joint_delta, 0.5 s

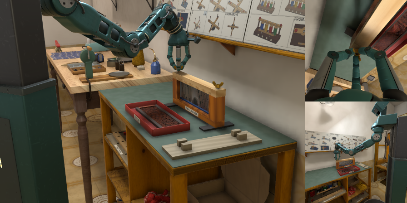R joints 7 54 66 -18 -84 -155, 674 -110 174, 0 0 -100, -80 59 0, 11, tips 0 -12 152, 14 8 152, -12 7 153. Torso joints 616. Base. Camera -702 -752 481, 83 47 -29, 48 -87 -3

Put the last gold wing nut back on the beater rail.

R500497497500506502507t500496501i503502500m497502500 B500500500
